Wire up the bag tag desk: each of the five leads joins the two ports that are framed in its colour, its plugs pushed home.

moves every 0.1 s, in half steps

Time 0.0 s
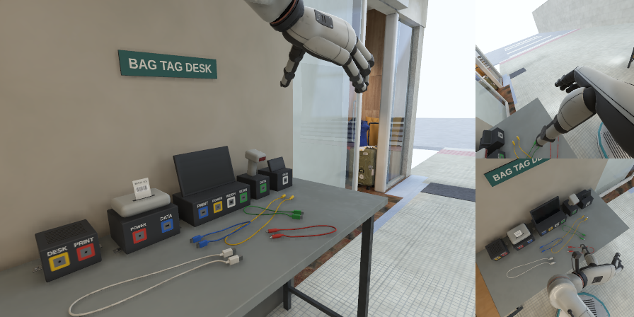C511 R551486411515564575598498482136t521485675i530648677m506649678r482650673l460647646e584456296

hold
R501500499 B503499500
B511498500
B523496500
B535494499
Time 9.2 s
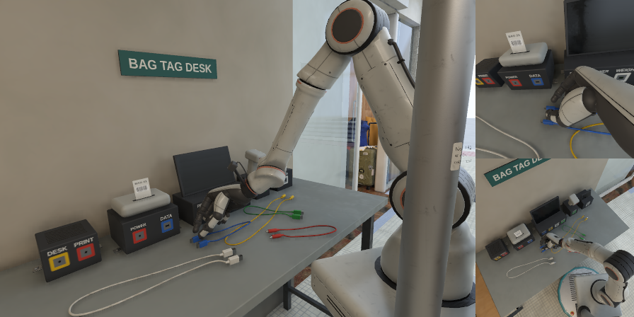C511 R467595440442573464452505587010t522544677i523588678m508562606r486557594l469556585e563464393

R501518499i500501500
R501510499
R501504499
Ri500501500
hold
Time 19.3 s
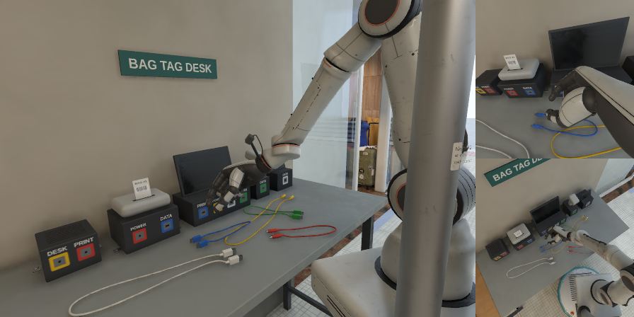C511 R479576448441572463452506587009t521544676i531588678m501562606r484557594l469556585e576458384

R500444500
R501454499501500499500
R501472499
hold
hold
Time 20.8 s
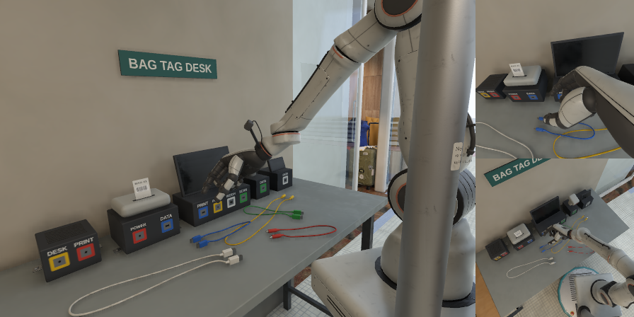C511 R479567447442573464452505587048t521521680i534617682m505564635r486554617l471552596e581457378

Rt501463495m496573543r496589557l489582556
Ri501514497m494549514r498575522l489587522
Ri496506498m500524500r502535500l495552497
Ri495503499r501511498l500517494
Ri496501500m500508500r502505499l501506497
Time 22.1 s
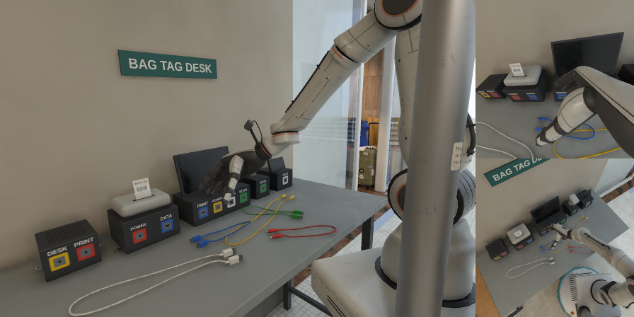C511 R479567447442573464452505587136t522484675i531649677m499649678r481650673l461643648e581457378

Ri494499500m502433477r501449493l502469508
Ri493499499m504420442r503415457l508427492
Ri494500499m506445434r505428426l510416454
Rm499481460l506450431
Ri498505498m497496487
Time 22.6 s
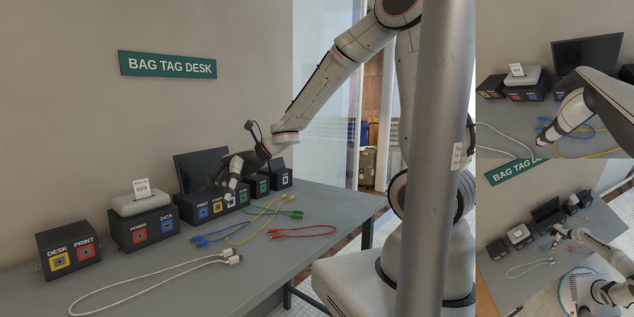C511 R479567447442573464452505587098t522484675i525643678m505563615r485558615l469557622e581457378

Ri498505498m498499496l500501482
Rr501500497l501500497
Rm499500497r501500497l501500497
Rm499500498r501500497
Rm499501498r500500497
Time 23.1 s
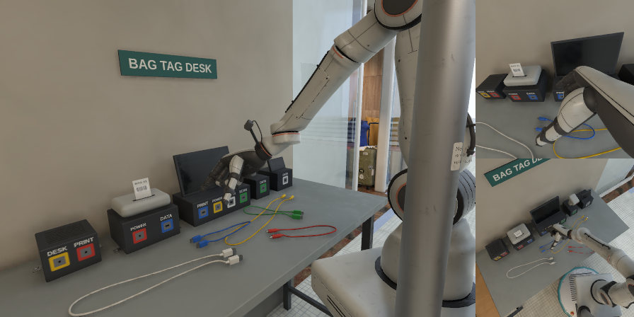C511 R479567447442573464452505587097t522484675i524645678m503561607r486556598l470555586e581457378

Rr500500497
Rm500501500
Rr500501498
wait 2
Rt500503501i499499500
Rt500511501i499494500m501500501
Rt500517501i499489500
Ri498489500
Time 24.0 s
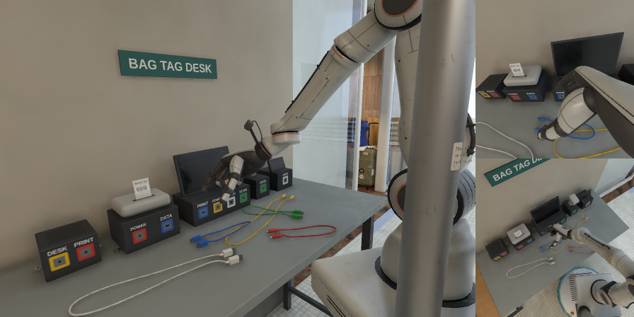C511 R479567447442573464452505587079t522498677i523635678m504561606r486557594l470555585e581457378

Rt499512500i499489500
Rt499512500i499488500
Rt500515500i500489500
Rt500513500i499489500
Rt500511500i499488500
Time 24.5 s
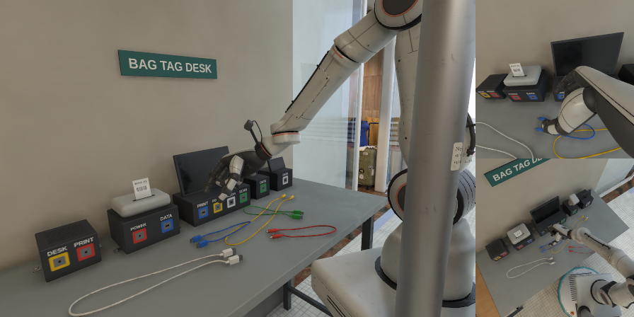C511 R479567447442573464452505587051t521518676i522619678m504561605r486557594l470555585e581457378

Rt500510500i499488500
Rt500509500i499488500
Rt500509500i499488500
Rt500509500i499488500
Rt500509500i499488500
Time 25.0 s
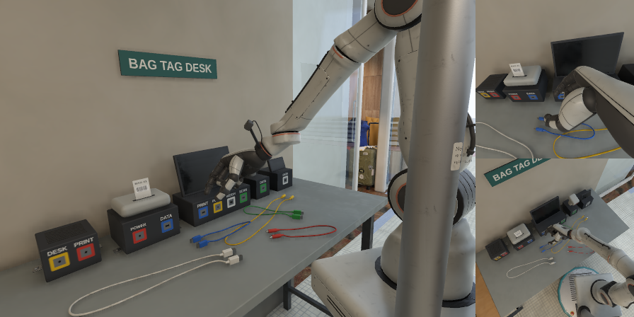C511 R479567447442573464452505587031t521532677i522610679m503559603r486557594l470555585e581457378

Rt500509500i499487499
Rt500510500i499487499
Rt500508500i499486499
Rt500502500
Rt500502500i499487499
Ri499486499
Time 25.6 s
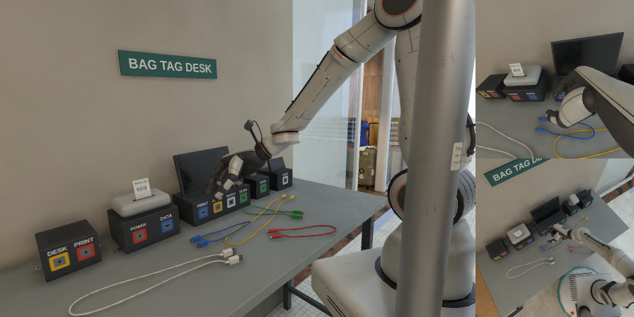C511 R479567447442573464452505587017t521543677i522604679m503558602r486557594l470555585e581457378

hold
Ri500486499m500504504
Ri500495499
Rt501512496i501483496m500504502r500500498l500501498
Rt500501500i499494499m500504504r500499500l500501500
Ri499490500r500500501
Rt499494502i499491500r500500501l500500501
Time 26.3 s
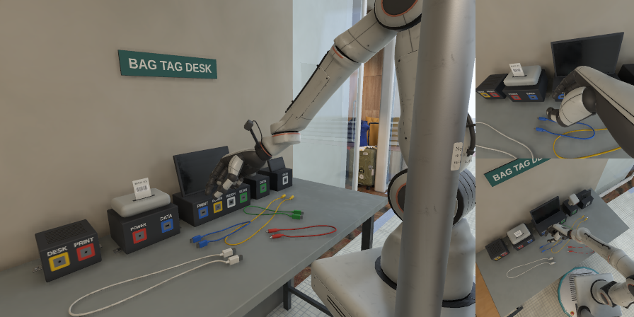C511 R479567447442573464452505587012t522547676i524602679m503559601r486557594l470556584e581457378

Ri499487500
Rt501515496i501481495m500503503r500500498l500500498
Rt503533488i504464488m500503500r500500496l501500496
Rt500497501i499492499m499504505r500500501l501500500
Rt499484504i497502502r500500502
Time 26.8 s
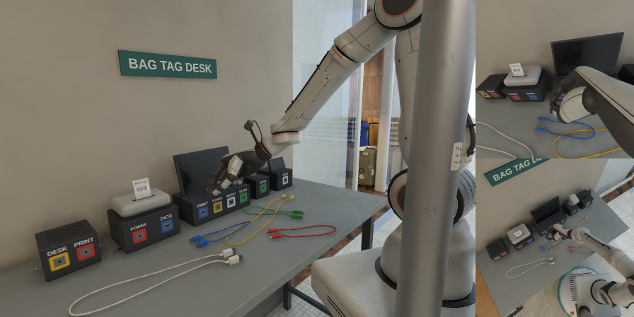C511 R479567447442573464452505587000t523564671i527583675m503559600r486557591l470556582e581457378

Ri497509504
Ri498499500m498502504
hold
Ri499496499
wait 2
Ri499498500
hold
Ri499501499
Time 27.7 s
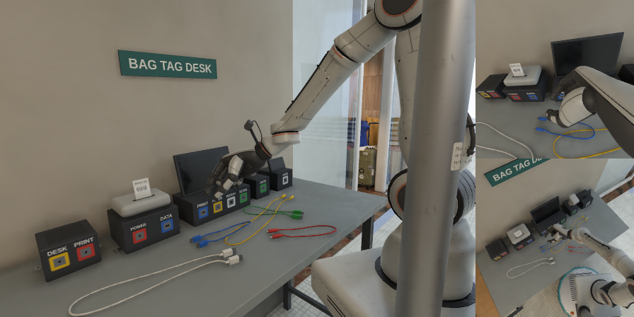C511 R479567447442573464452505587011t521544676i528592679m502560603r486557594l470556584e581457378

Rt501517496i502485495m499502500r500500497l500500498
Rt500501500i500499499m499502502r499500500l500499500
Rt500497501i499503501
Ri498507502l500500501
hold
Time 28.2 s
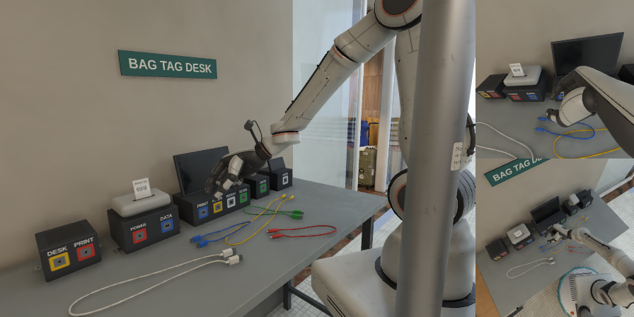C511 R479567447442573464452505587011t521545677i530593678m502561605r485557594l469556584e581457378

Ri499501500
Ri499500500
hold
Ri499500500
Rt501512497i501494498m499500499r500500498l501500499
Rt502528490i503478492m499500496r500500496l501500496
Rt505541482i504467485m500499495r500500496
Rt504533483i500466483m500499495r500500496l501501496
Rt503518491i497486494m500499495r500500496l501501496
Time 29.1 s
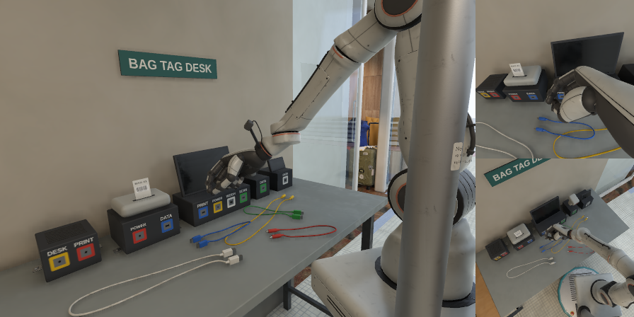C511 R479567447442573464452505587000t521578664i535568668m501561600r485557590l470556580e581457378

R501502501t503499501i499500501m500500495r500501496
R501504501t505466513i500526510m499501507r500500505l500499506
Rt500465512
R501504499i495522508m500501507
R501504499t500485502l501500501
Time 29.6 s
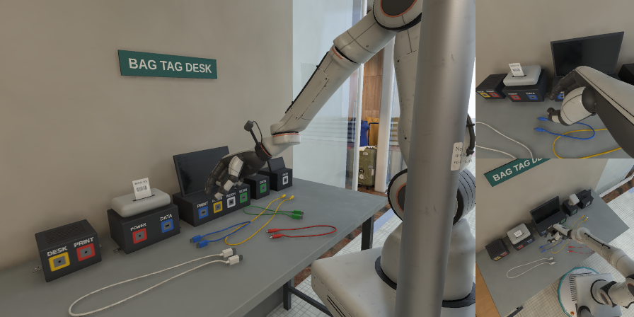C511 R479568448442573464452505587010t520546676i531593679m501561604r485557594l469556585e580457378

R500506500t500493500
R501506501t501499500i499498500m499501501
R501506501501500499500t501503500
R501508501i499497499
R501510501
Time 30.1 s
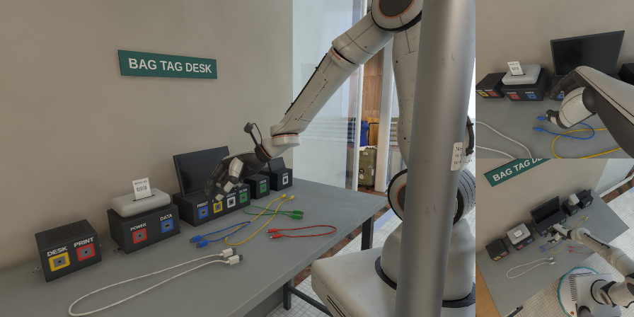C511 R479569448442573464452505587013t521543676i531593679m501561604r485557594l470556585e580457379

R501510501
R503510500501500499500i498499500
R503512500
R501514501i499500500
R501514501i499498499
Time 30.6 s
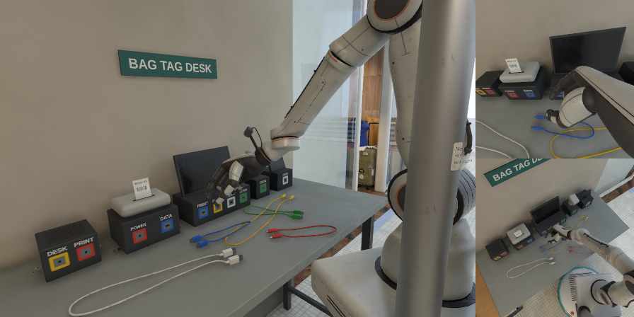C511 R480572448443574464452505587012t521544676i530593679m501561604r485557594l470556585e578457381

R501516501500500497500
R500514500t501499501i499499500r499500500
R499512499i499501500
R497510497t500499500
R497510497
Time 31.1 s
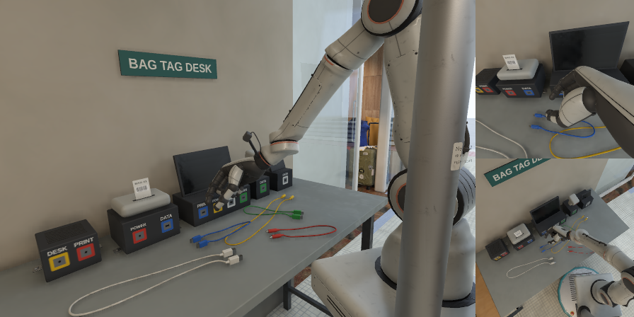C511 R479576448444575464452506587013t521543677i531592678m501562604r484557594l469556585e577458383

R499508499
R500508500i498501500
R500506497
R500506497r501500500
R499504499
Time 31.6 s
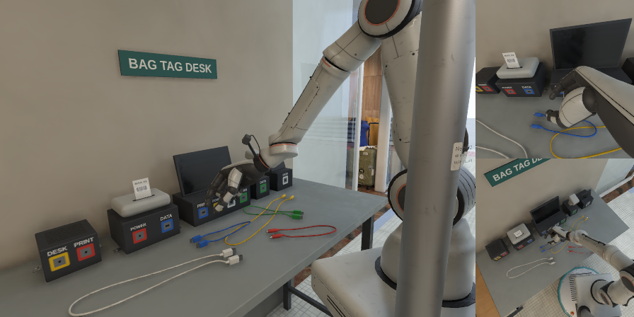C511 R479578448444575464452506587014t521543676i530593678m501562605r485557594l469556585e576458384

R500504500t501510498i500495498m499500500r500500499l501500499
R500502500t503527491i503478492m500500496r500500496l501501497
R501502499t505541483i504466485m500499495l501500496
Rt504536483i500464483m500499495r500500496l501501496
R501502499t503519491i498486494m500499495r500500496l501501496
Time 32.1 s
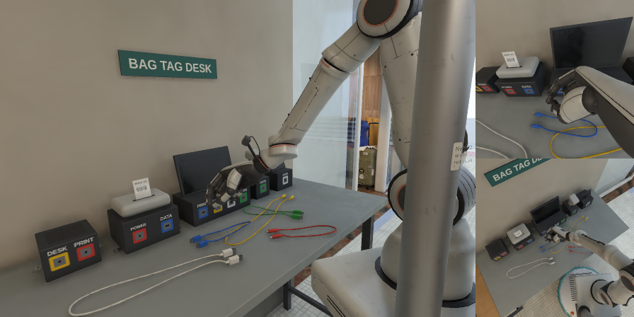C511 R478579448444575464452506587000t521575665i535569669m501561600r485557590l470556581e575459384

R500502500t503502500i499497500m500499495r500501496
R500502500t507496502i504498500m500500495r500501496l501501497
Rt500466512i494527510m499501508r500499507l500498506
Rt500467511
Rt501470510i495522508
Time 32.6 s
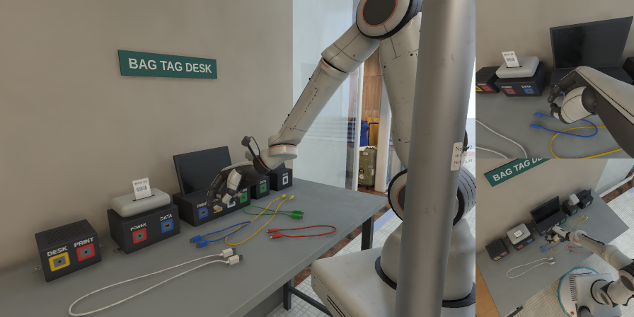C511 R478579448444575464452506587000t520553674i532587677m501561603r485557593l469555583e575459385

Rt500487502l501500502
hold
Ri499498500
Rt501502500
Ri499497500
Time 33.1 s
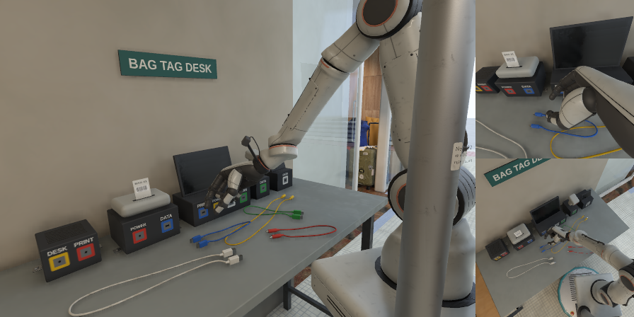C511 R478579448444575464452506588015t520541676i531593679m501561604r485557594l470555585e575459385

hold
Rt501507498i500490497m500501500r500501498l501500499
R500498500t502520494i502477492m500501497r500500496l501501497
R500492500t503527491i504471489m500499495r499500496l501501496
R501476499t503524491i503477490m500499495r499500496l501501496
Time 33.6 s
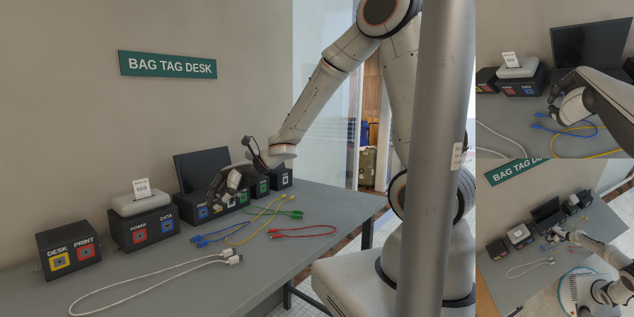C511 R478578448444575464452506588000t522560671i535572673m501561601r485557591l470556582e576459384

R501454499i500488495m500499495r500500496l501501496
R501444499t502504499i496499500m500500495r500501496l501501497
R500452500t501495502i495506503m500500495r500501496l501501497
R500470500t501488504i494511504m500500495r500501496l500501497
Rt500479507i495519506m498500506r500500507l501498507
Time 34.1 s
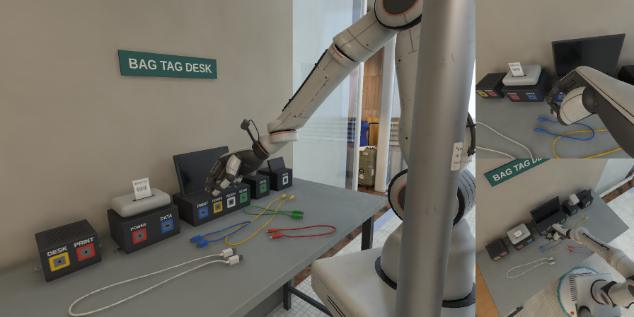C511 R478567448444575465452506588000t520563670i534573674m502561595r485558586l469558577e581457377

Rm498501509
Ri497509502m498500506
R503500500m499500503r500500502
Rt501498500i500502500m497500502
Rt500486503i500516504m498500513r499500505l501499502
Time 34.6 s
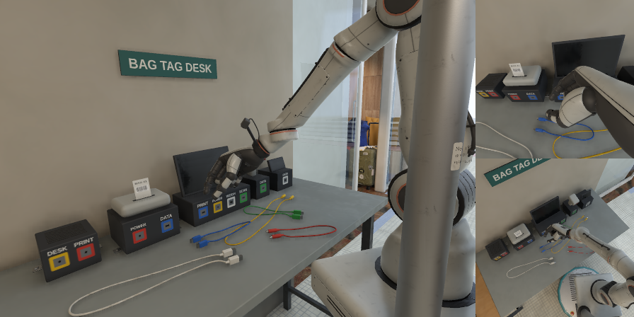C511 R478566448444575464452506587011t520544677i531591679m500560602r484557594l469556584e581457377

Rt500465503i503537503m499515546r499501534l502497520
Rt500452500i507545499m501550568r497537571l499513554
Rt501456496i503539494m494588558r497576571l492557566
Ri500523495m491563527r496589541l489590539
Rt501488497i497510497m500533504l489574506
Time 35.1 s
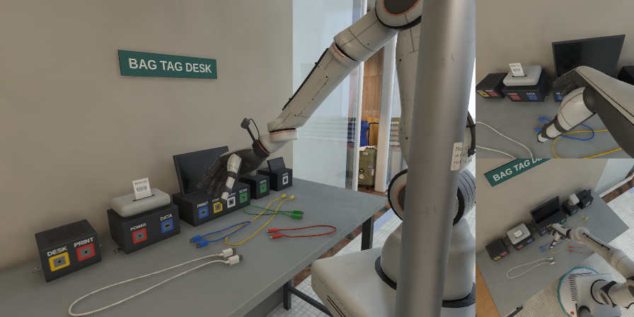C511 R478567448444575464452506587123t521491677i536644678m498626677r481610673l465589653e581457377

Ri497502499m504513500r500525497l499534492
Rm502507500l501512494
Ri498500500m501505500
Rm502501500r501501500l500504498
Ri499500500m501500500
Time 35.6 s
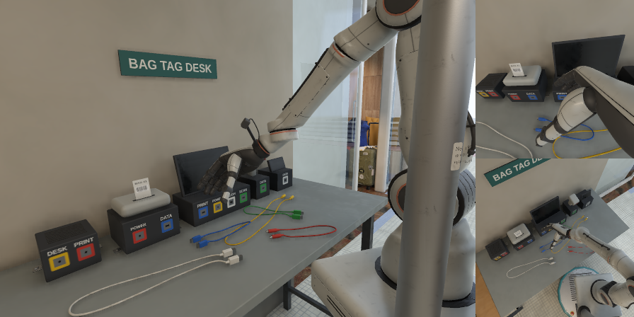C511 R478566448444575464452506587136t522484675i532649677m501649678r481650673l460647646e581457377

R500500500i499500500m503500500
Ri499500500m502499500
Ri497500500m502483501r500490501l500498501
Ri494500500m502439481r501453496l502474509
Ri493500500m503419447r503414462l507431500
Ri494499500m504439437r504425433l510413462
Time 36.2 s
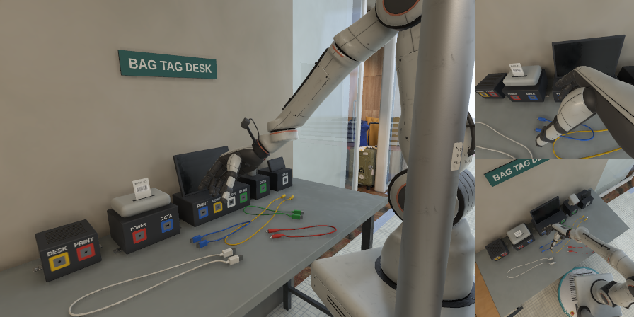C511 R478566448444575464452506587112t522484675i525649677m506586657r483597665l463614655e581457377

R501500499501500501500m502475454r502462433l507441435
Ri498500500m501495482r501492460l503480443
Rm501498491r501499486l499500473
Rm501500494r501498495l501500496
Rt500505501i500496501r500500497l501500497
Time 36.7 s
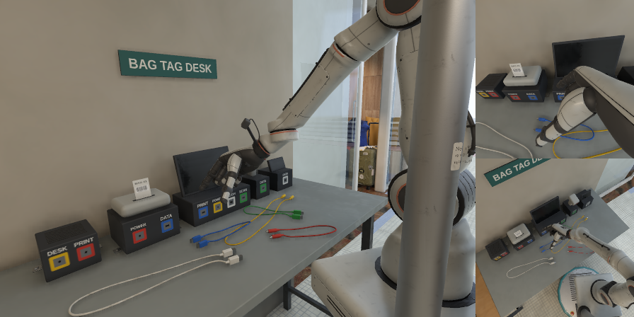C511 R478566448444575465452505588100t522484675i522648676m509561608r486557596l469555587e581457377

Rt500510502i500490502r500500498
Rt500512501i500488501
Rt499513500i499492499
Rt499511500i499495498
Rt500511500i500493499
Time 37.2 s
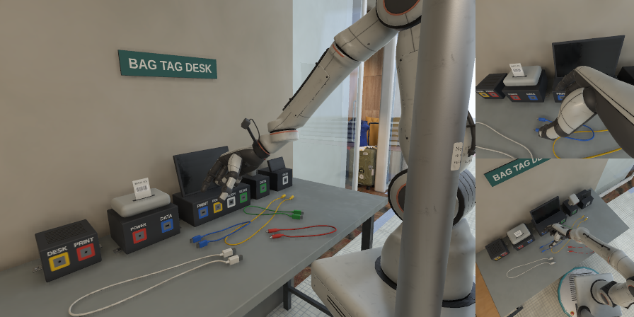C511 R478566448444575465452505587074t521501677i521632678m509562606r486557594l470555585e581457377

Rt500512500i500489500
Rt500511500i500488500
Rt500510500i500488500
Rt500510500i500488500
Rt500509500i500488500
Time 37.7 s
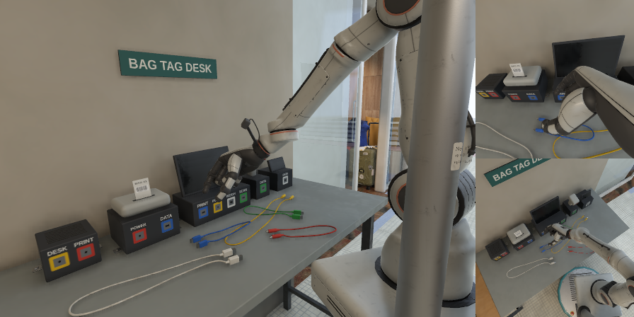C511 R478566448444575465452505587049t521518677i521614678m509562606r486557594l470555585e581457377

Rt500509500i500488500
Rt500509500i500488500
Rt500510500i500488500
Rt500510500i500488500
Rt500511500i500487500
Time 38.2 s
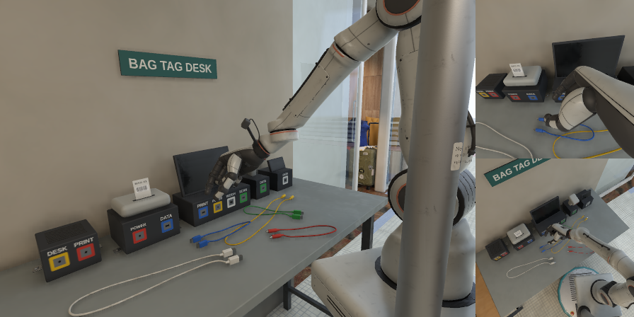C511 R478566448444575465452505587027t521531677i521597678m509562606r486557594l470555585e581457377

Rt500511500i501487500
Rt500511500
Rt500511500i501494500
Rt500503499i500496499m500500499
Rt502515495i503481494m500500497r500501497l500501498
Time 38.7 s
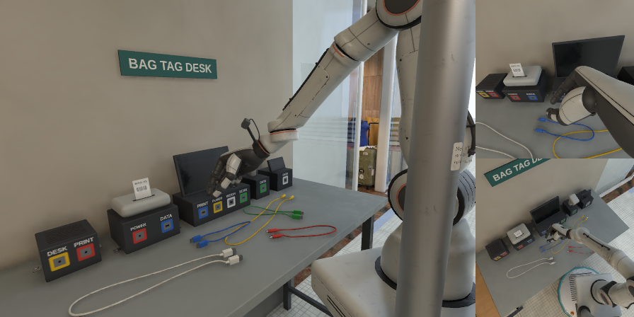C511 R478566448444575465452505587003t521548677i523582678m509562606r486557594l470555585e581457377

Rt500503500i500499500m499500500r500501500l500501500
Rm500500501r500500501
Rt499498502
Rt500508497i501492497m500500499r500500499l501500499
Rt500501500i500501500m499500500r499500500l501499500
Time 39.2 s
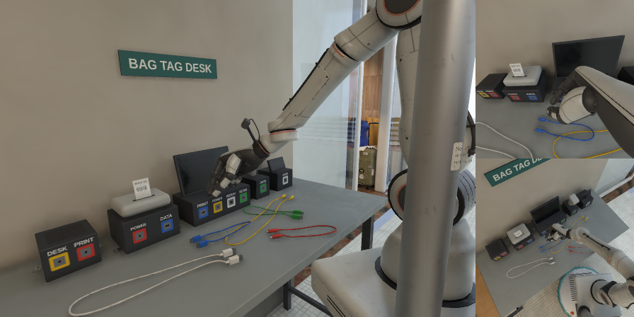C511 R478566448444575465452505587000t521553676i523578677m509562605r486557594l470556585e581457377

Rm499500500r500500501
Rm500500501r500500501
R501502501
hold
hold
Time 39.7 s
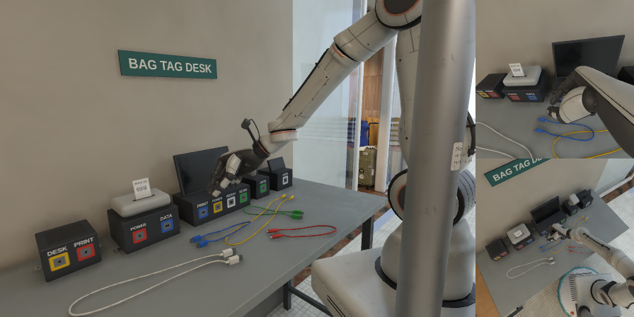C511 R478567448444575465452505587000t521552677i523580678m509562606r486557594l470555585e581457377

hold
R501502499
R501504499
hold
R501502501
R501504501
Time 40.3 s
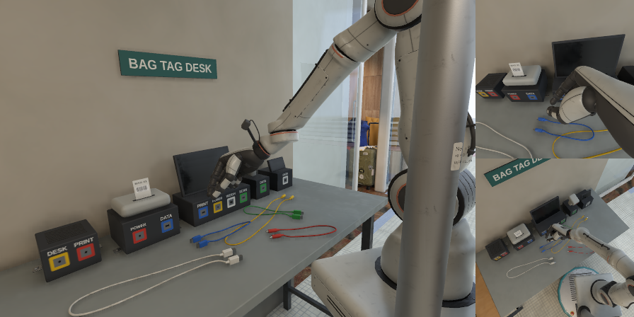C511 R478567448444575465452505587000t521552677i523580678m509562606r486557594l470555585e580457377

hold
R503504500
R503504500
R503506500
R501506501
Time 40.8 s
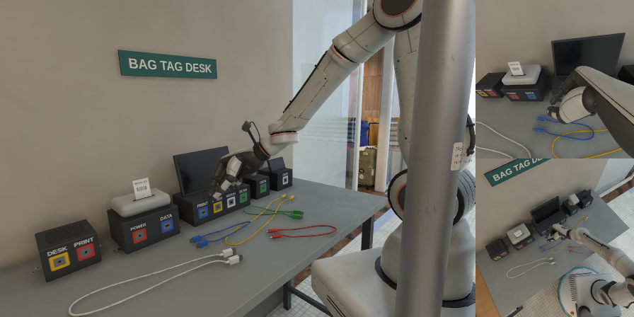C511 R479569448444575465452505587000t521552677i523580678m509562606r486557594l470555585e580457378

R501506501
R503508500
R503508500
R503510500
R501510501
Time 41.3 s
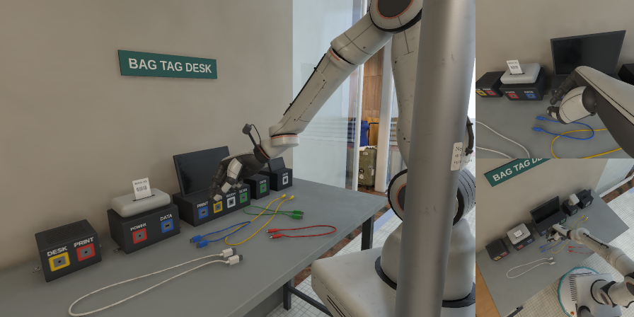C511 R479570448444575465452505588000t521552677i523580678m509562606r486557594l470555585e579457379

R504512501499500499500
R504512501
R503512503
R501512501
R503512500
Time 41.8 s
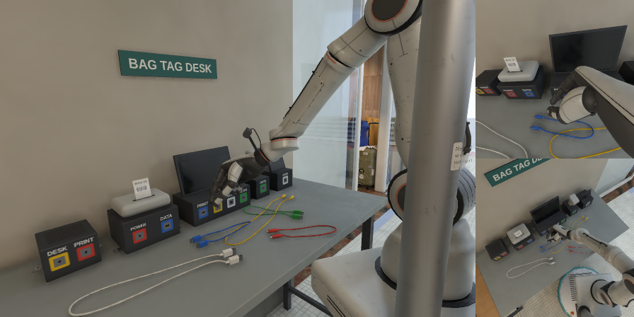C511 R480574449444575464452506587000t521552677i523580678m509562606r486557594l470555585e578458382

R501512499
R499512499
R499510499
R500508497
R500508497
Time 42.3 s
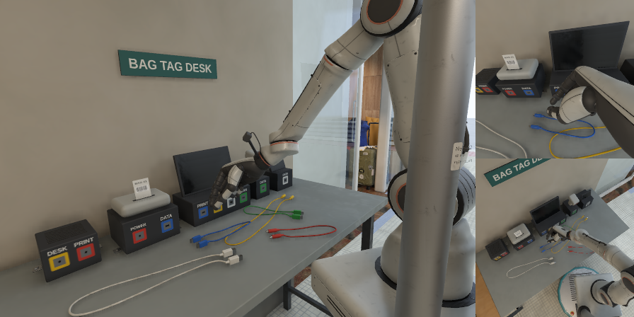C511 R479576449444575464452506587000t521552677i523580678m509562606r486557594l470555585e577458383

R499508499
R499506499
R499506499
hold
R501504499
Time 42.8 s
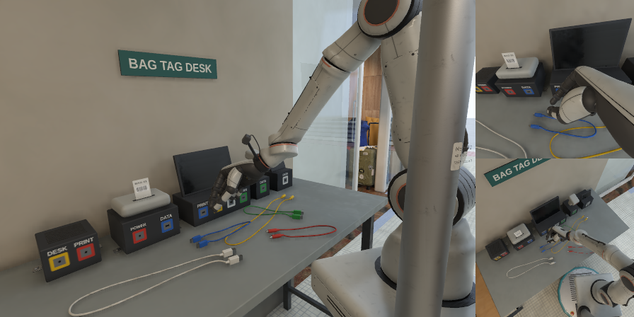C511 R479578448444575464452506587000t521552677i523580678m509562606r486557594l470555585e576458384

R501504499
R499504499
hold
R501502499
R501502499
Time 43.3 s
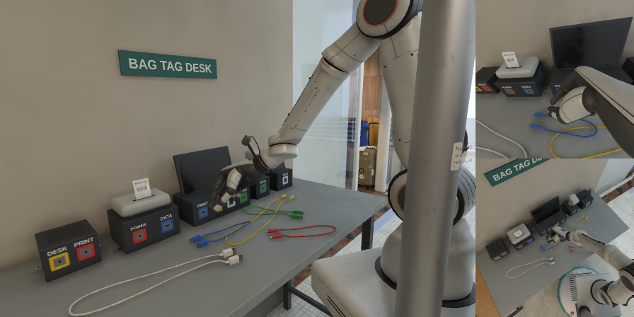C511 R478579448444575464452506588000t521552677i523580678m509562606r486557594l470555585e575459385

hold
R500502500
hold
hold
R501502499
hold
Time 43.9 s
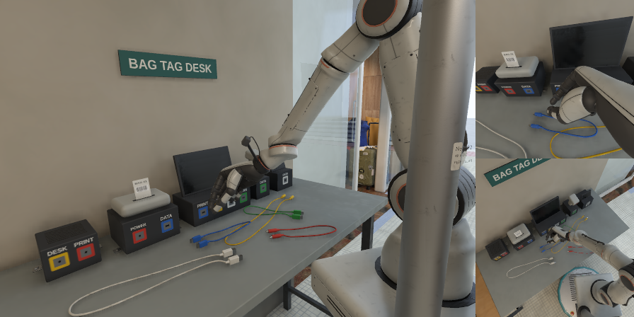C511 R478579448444575464452506587000t521552677i523580678m509562606r486557594l470555585e575459385

hold
hold
R488512492t500495500i499506500
R474528481t500493500i499507500
R458546466500498500500t500494500
R449558461500498500500
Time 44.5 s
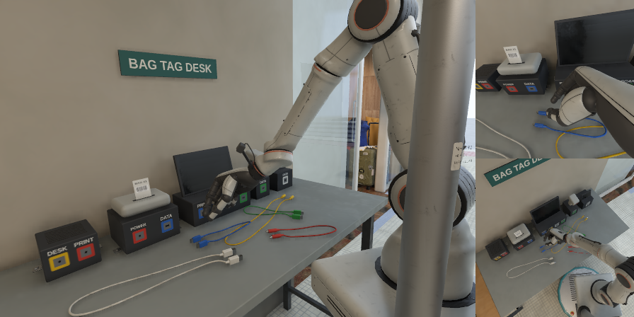C511 R473585444444575464451506587006t521546677i522585678m509562606r486557594l470555585e571460388

R459558467
R475552480500498500500
R490538493
R499530499501500501500
R503518500
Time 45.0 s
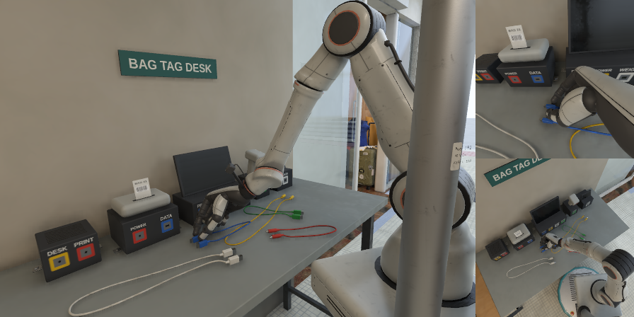C511 R466597439445575463450506586007t521546677i522586678m509562606r486557594l470555585e561465394

R503512500
hold
Ri499502501
Ri499503501
hold
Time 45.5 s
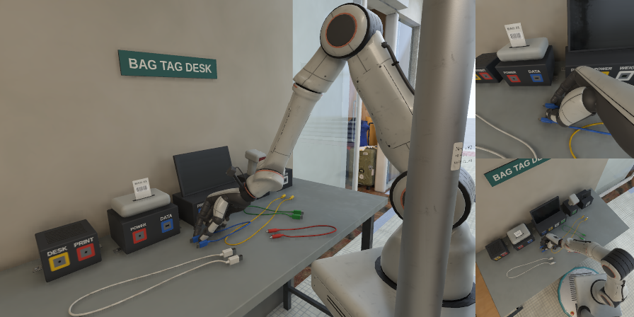C511 R467598439444575464450505587007t521546677i522585678m509562606r486557594l470555585e561466395

hold
Rt500503500i500499500
Rt500505500i500496500
Rt500505500
Rt500505500i500496500
